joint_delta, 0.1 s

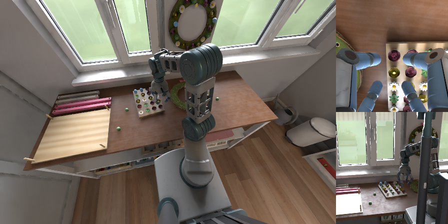R joints 13 -35 8 115 0 56 -29, 528 90 905, 0 0 -100, 62 79 0, 61, tips 0 -40 157, 40 0 157, 0 40 157, -40 0 157. Torso joints 529. Base. Camera 10 148 1490, 56 -12 -82, -21 -98 0

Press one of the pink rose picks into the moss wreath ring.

R499498509512499480503501t500500500i501500500m500501500r500500500 B500500500
